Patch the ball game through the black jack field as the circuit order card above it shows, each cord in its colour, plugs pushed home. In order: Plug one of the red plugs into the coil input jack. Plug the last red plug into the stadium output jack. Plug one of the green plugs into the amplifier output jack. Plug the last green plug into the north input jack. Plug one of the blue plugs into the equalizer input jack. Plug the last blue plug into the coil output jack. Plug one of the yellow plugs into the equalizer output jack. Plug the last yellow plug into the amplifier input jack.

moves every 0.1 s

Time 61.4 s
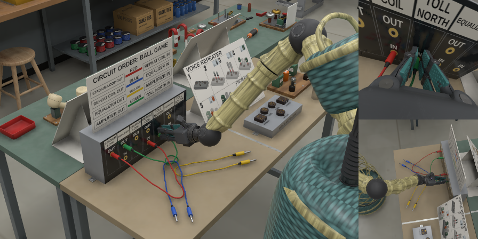C533 R486765631428536559563500577014e601649596

hold
R500499498500500500536
hold
hold
R500500500
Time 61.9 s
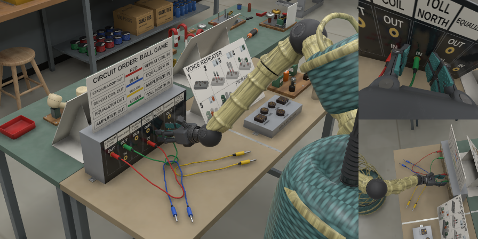C533 R486765631428536559564500577050e602649596

hold
hold
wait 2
R506484495e507485496
R512468490500499500500e517471493
R515455485500497500500e527464491
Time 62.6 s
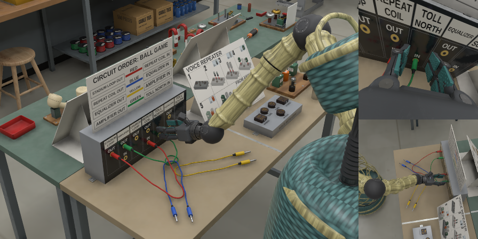C533 R489758629427536559563500578050e605643595

R515454484500495499500e534464490
R510459487499489499500e540473492
R504468489499484499500
R502475488499481498500
R502480485499480498500
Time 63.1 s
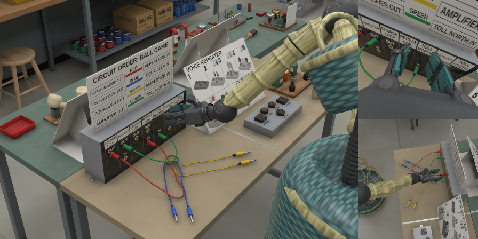C533 R493739622417538541544500590050e626631592

R502484482499480498500
R503489479499481498500
R504492477499480498500
R504494475500480499500
R505497476500481499500
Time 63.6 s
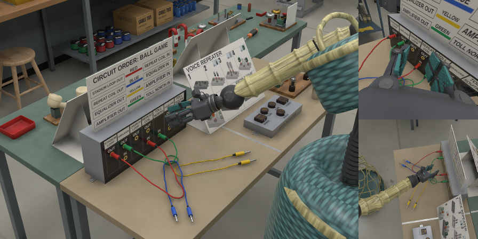C533 R494732610410542509510500599050e649647595

R505498475500482498500
R506498475500482498500e530556505
R505499472500480499500e522551504
R506499471500480499500e513543503
R505499471500480499500e505533503
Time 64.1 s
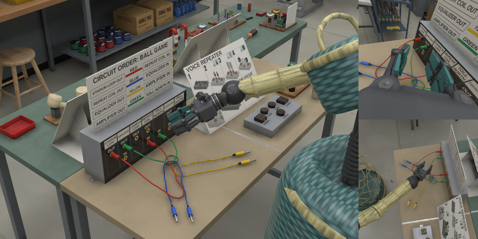C533 R497732597412545482480500598050e662671598

R505501470500480499500
R505501470500480499500
R505501470500480498500
R505500470501481498500
R505500470501481499500
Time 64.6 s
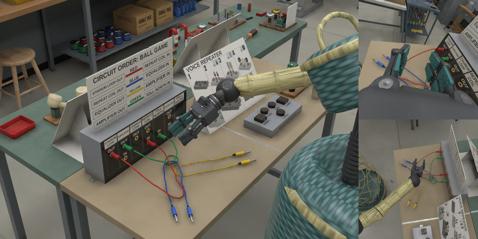C533 R500732582426548453447500585050e659679600

R505500470501480499500e486506504
R505501471501480498500e481507505
R505501472501481498500e481504505
R505502472501481499500
R506504472501480499500
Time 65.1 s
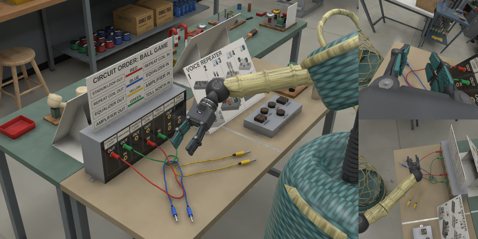C533 R504732564450551430418500558050e650680602

R505505475501480499500
R504507477502481499500
R504509478502481499500
R504511480502481499500e472506503
R503515483502481499500
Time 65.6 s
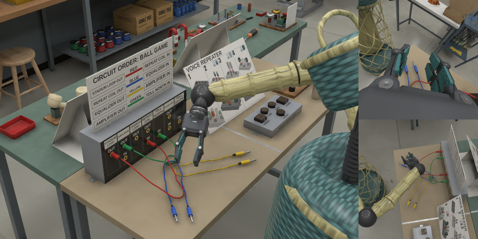C533 R506736552478554419403499525050e637681604

R503519486502481499500
R502522490502481499500
R502526491502481499500
R501530492502483500500
R502534492502485500500e472516499
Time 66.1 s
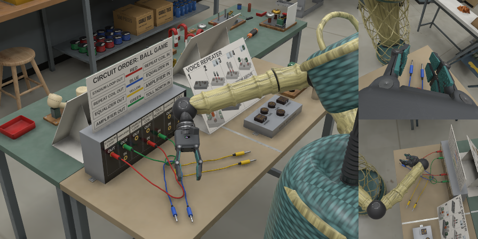C533 R508750547508557418400500490050e619685604

R502533493501490500500e483517499
R501530493e490515499
R501521496e496510500
R500511498e498505499
R500505499
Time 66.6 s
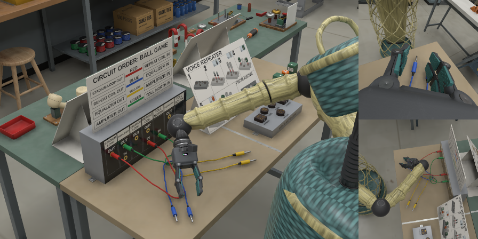C533 R509763544515557419402500482050e613693604

hold
R500502499
hold
R499500500500500500486
R499508498
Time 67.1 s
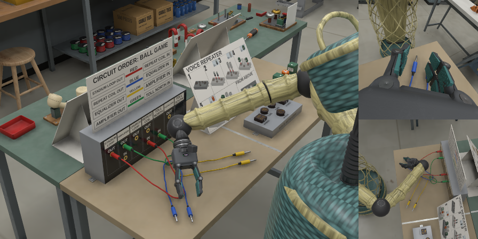C533 R509764544515557419402500482048e613692604

R498519496
R498524496e495512499
R498522497e497513499
R499518498e497510499
R500514499e497507499
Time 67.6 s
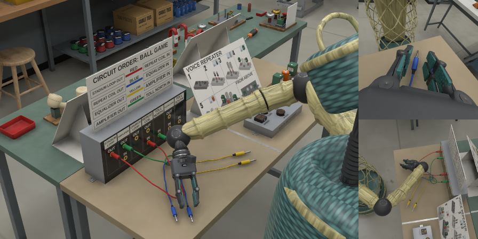C533 R508774543515557419402500482036e610698603

R500510499501500500500
R500506500
hold
hold
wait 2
R499500500500500500464
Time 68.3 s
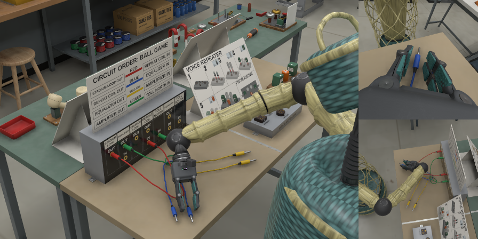C533 R508778543515558420402500482036e610699603

hold
R500500499
hold
hold
hold
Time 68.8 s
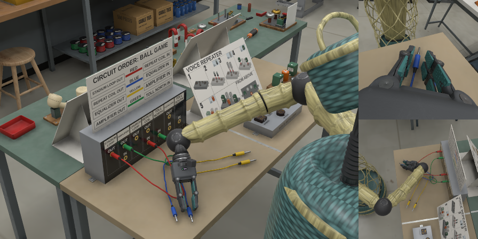C533 R508778542515557420402500482017e610699603

hold
hold
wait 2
R499483503
R499466506500501500500e507484502
R499457508500506500500e518481503
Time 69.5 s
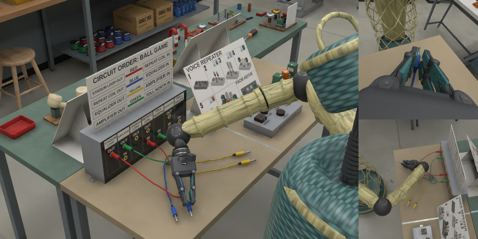C533 R507770544514558420402500482014e611695603

R499458509500511500500e527482503
R499466512499515500500
R500477513499518500500
R500486515499519500500
R500490518500519500500
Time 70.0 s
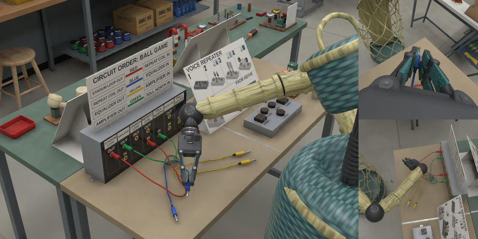C533 R507755550494558418400500507014e627687604

R500493520500519500500e534500499
R500495521500519500500
R501497523499519500500
R501498523500520500500
R500498523500520501500
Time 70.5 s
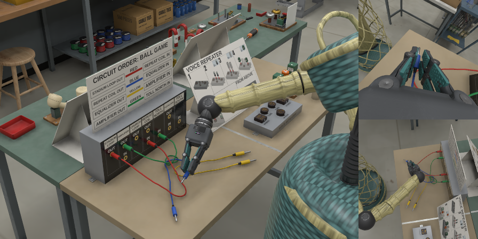C533 R507752563463557427411501545014e644686603

R500498524500519501500
R501499525500519500500e526498495
R501500525500519500500e525499494
R501500524500519500500e522498495
R500499524500519500500
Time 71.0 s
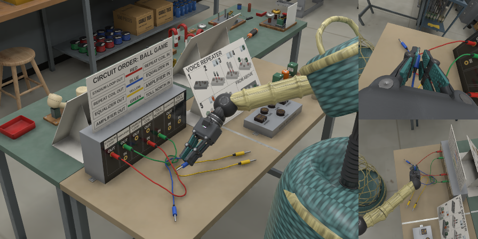C533 R508752576440557444432501574014e658685600

R500498524501519500500
R501501523500519500500
R501499525500519500500
R501500525501519500500e509487496
R501499525501519500500
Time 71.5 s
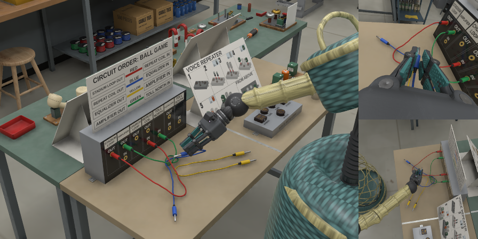C533 R508752590424557469463500593014e665679598

R501499523500519500500
R501499521500517500500
R500500519501514499500e490464498
R500500517501513499500
R500500516500513499500
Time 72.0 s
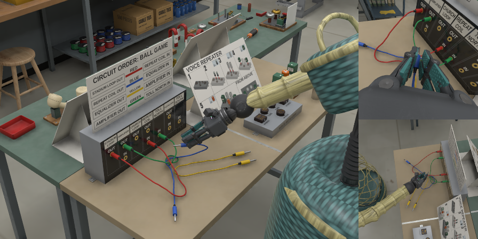C533 R509752601418556493492500600014e662663597

R500499516500513499500
R501499519501515499500e453433489
R502499523501517499500e450439487
R502500526501519499500e449447486
R501500526501520499500e451458486
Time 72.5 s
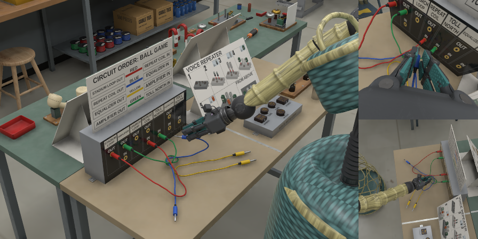C533 R510751611418556513516501599014e641634592

R501500526501520499500e456467487
R502499525500520499500e455471487
R502499525500520499500e453473486
R501500524501520499500e452478486
R499506521501517500500e463493493
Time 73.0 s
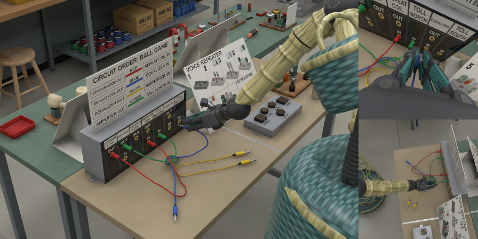C533 R511751627430556544554501584014e620620585

R496521518500512500500e472513505
R493533514500507499500e476526512
R490535510e480528513
R489526507
R489512506
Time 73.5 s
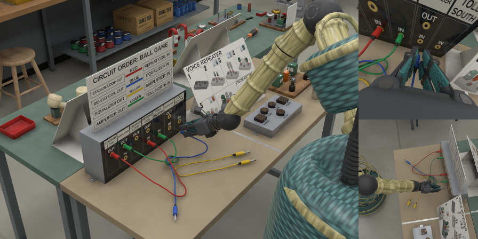C533 R508764634436557552563500577014e608631590

R491502505
R494500504
R496500503
hold
hold
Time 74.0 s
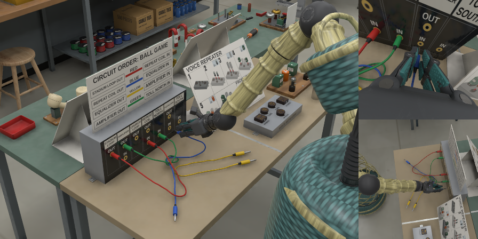C533 R504766637436557552563500577014e606633590

hold
hold
R496499502500501500500
R494499504500502500500
R493500504
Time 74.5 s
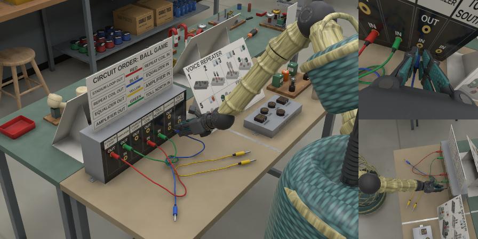C533 R503765638437557553564500577014e605632590

R494500503
R495500503
R496500503
R496500503
R496499503e495500499
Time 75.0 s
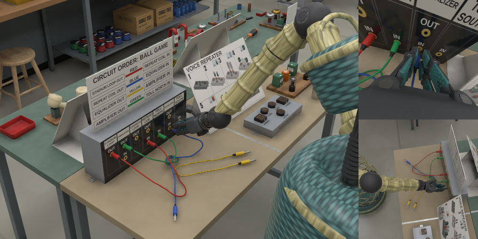C533 R500766640437557553565500576014e602633590

hold
hold
hold
hold
hold
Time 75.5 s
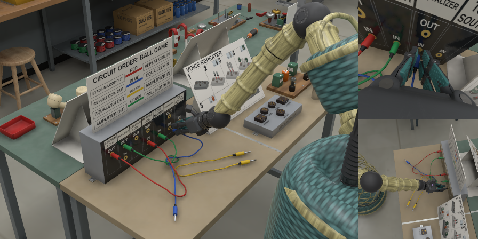C533 R500766640437557553565500576014e601633590

R499499499
hold
hold
R496499502504500505500
R493499504507500508500
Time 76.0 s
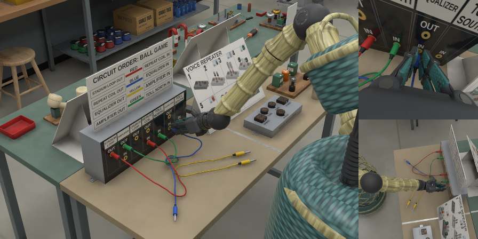C533 R499766640436553555565500576014e602635591

R492499506507500508500
R490499508506499507500
R489498508504500505500
R487498510
R488499508
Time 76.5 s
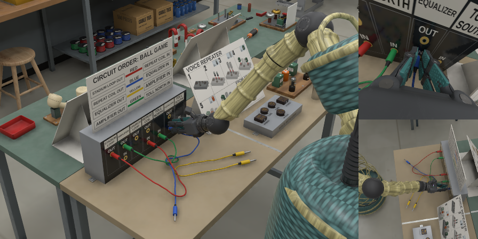C533 R496766643432545558565500576014e605642594

R492499506
R493498505
hold
hold
R497498502e500502501
R500498499e502501501
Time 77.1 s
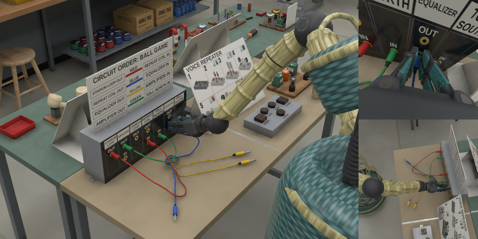C533 R496766643432545558565500576014e604642594

R501498498
hold
hold
R499498498500500500536
hold
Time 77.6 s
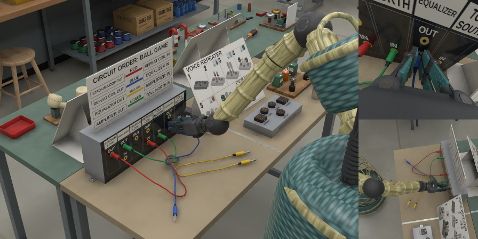C533 R496766643432544558565500576014e604642594

hold
R501500500
hold
hold
hold
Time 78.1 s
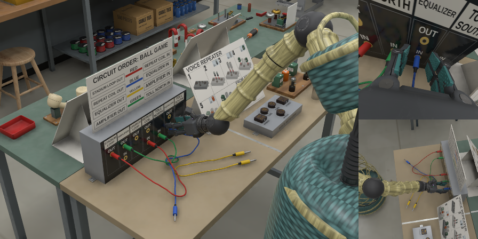C533 R496765643432544558565500576050e604642594

hold
R506485495
R512469489500499500500
R514456485500497500500e525464487
R513452484500495500500e530463485
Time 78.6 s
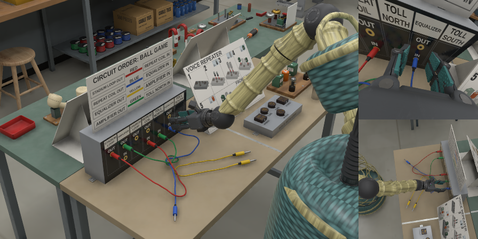C533 R500754639431544557564500577050e612633591

R508457485500490499500e540474490
R503464487499484499500e548489496
R500472485499481499500e550504502
R498479481499481499500
R497485477499481499500
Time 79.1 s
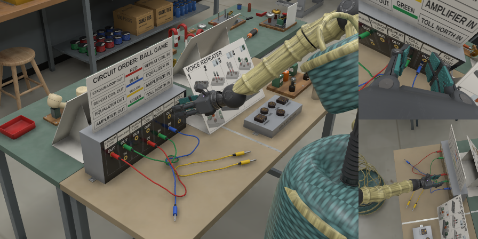C533 R502736630419545536541500591050e635628589

R497489473499480498500
R498493471500480498500
R498495470500480499500
R497497468499480499500
R498497467499481499500
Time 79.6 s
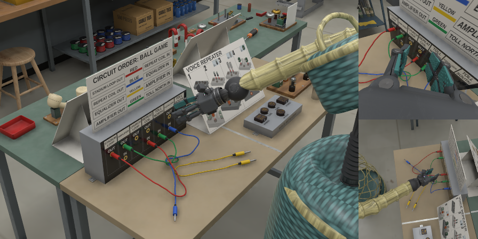C533 R500732615413548505506500600050e656648594

R498498467500481499500
R498499466500480500500
R498500466500480500500
R498501466500480499500e503533505
R497500465500480499500e496525505
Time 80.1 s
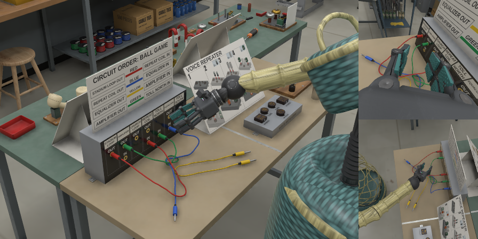C533 R499732597417550476472500596050e662670598

R497500464500481499500e492519505
R498500465500481499500
R498501465500480499500
R497501465500480499500
R497501466501481499500
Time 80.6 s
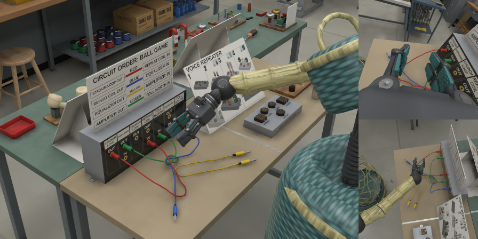C533 R498732578432552449440500580050e655676601

R498500466501481499500
R498502467501481499500e477506505
R498504469501481499500
R498506471501481499500
R498508472500481499500
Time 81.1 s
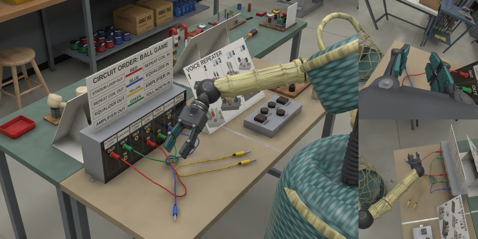C533 R497734561455555430416500554050e641678603

R498511474501481499500
R499514477501481500500e469510503
R499519481501482499500e469512502
R500525486501482499500e468513501
R500530490501482500500
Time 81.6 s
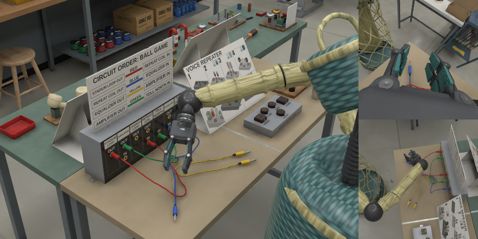C533 R497743550482556419402500522050e624683604

R499534491501484500500
R500537490502487499500e472516499
R500533492501492500500
R500528494
R500519497
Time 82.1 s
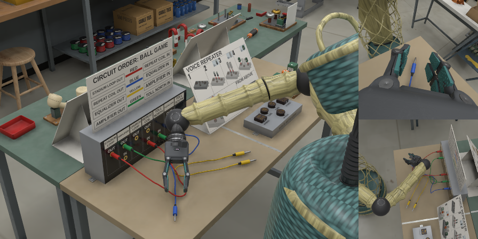C533 R497761546498557418400500502050e612691604

R500511498501500500500
hold
hold
R500500500
hold
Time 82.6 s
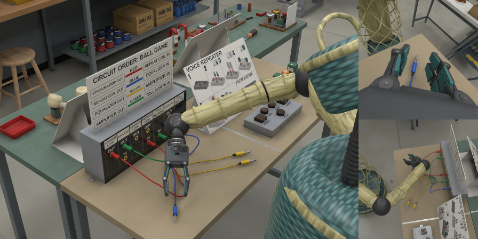C533 R497763545498557418400500502050e611691604

hold
hold
R499510498500500500486
R497521496e495512499
R497525496e492517498
R498521498e495512499
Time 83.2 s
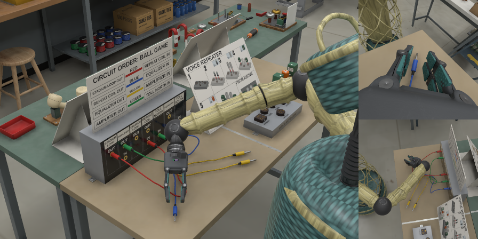C533 R496771544498557418400500502036e609696603

R499517499e496508499
R500513499e496508499
R500507500e497504499
R500507499e500503500
Re499501500
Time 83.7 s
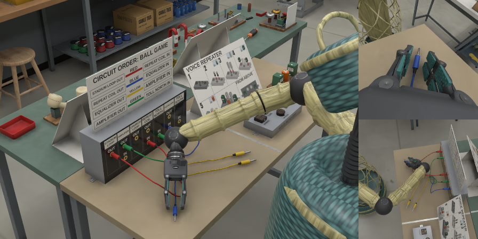C533 R496777544498557418400500502036e608699603

R500500500
hold
hold
R500500500500500500464
hold
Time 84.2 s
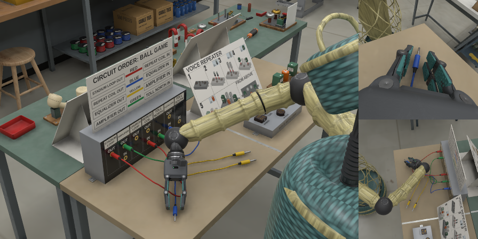C533 R496777544498557418400500502036e608699603

hold
hold
hold
hold
hold
hold
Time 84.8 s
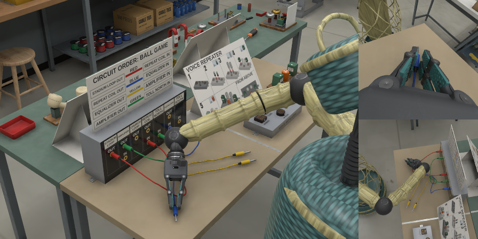C533 R496777544498557418400500502014e608699603

R500482502
R501465506500501500500e508483502
R505461511500506500500e522481504
R509468514500512500500e534484503
R512479517500517500500
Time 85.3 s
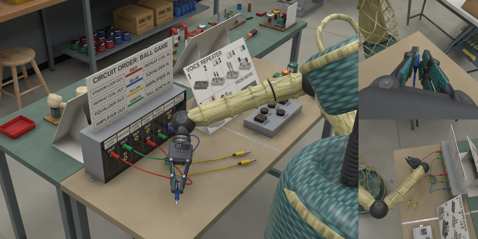C533 R499761550488558419401499515014e618692604

R513489517499518500500
R514496515499519500500
R513494516500520500500e544496498
R513494516500519500500e543498496
R512494516500519500500
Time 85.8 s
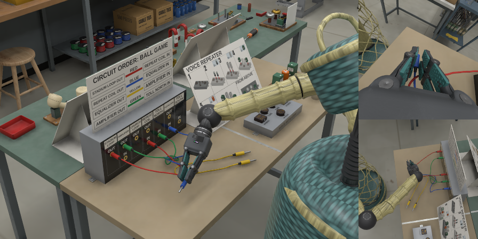C533 R506758558460557429413500549014e641688604

R509494517500519500500
R507494516500519500500
R505494516500519500500
R503494517500520500500
R500494517500519500500e521490495
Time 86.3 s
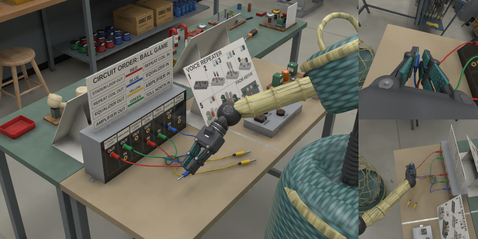C533 R509755568437557448436500577014e657683600

R498494517500519500500e516489495
R497495516500519500500e509481496
R496495516500519500500e504476496
R494493516501518500500e497469498
R493496513501516499500e489464498
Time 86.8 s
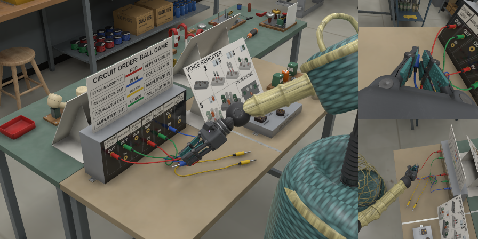C533 R507752577423557472466500594014e662673598

R492495512500515499500
R492496511500514500500
R492494511501513500500
R493496513501514499500e450428487
R491495516501517499500e445430483
